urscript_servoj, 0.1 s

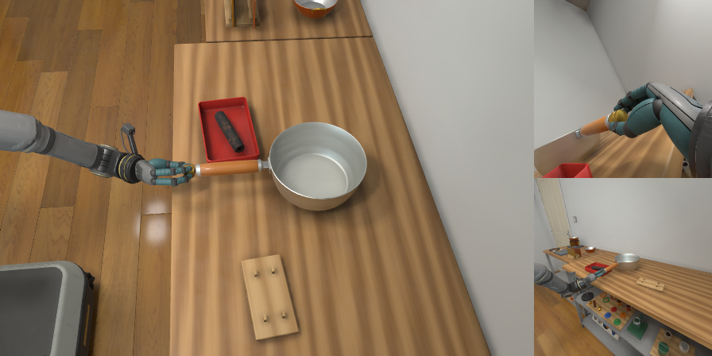R joints 3 56 19 95 32 -91 36, 660 8 75, 100 1 0, 1 -88 47, 18, tips 12 22 105, 20 51 106, 5 55 105. Torso joints 471. Base. Camera 731 -594 868, 9 58 -81, 99 -11 4
servoj([0.0469, 0.9720, 0.3319, 1.6512, 0.5646, -1.5803, 0.6238])
rq_move(197)
set_thumb([0.012, 0.022, 0.105])
set_index([0.020, 0.051, 0.106])
set_middle([0.005, 0.055, 0.105])
set_torso([0.471])
set_base([0.000, 0.000, 0.0000])

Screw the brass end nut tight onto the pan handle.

servoj([0.1865, 0.8885, 0.5706, 1.6862, 0.7805, -1.3825, 0.8784])
rq_move(243)
set_thumb([0.015, 0.040, 0.099])
set_index([0.019, 0.043, 0.103])
set_middle([0.005, 0.046, 0.101])
set_base([0.000, 0.000, 0.0001])
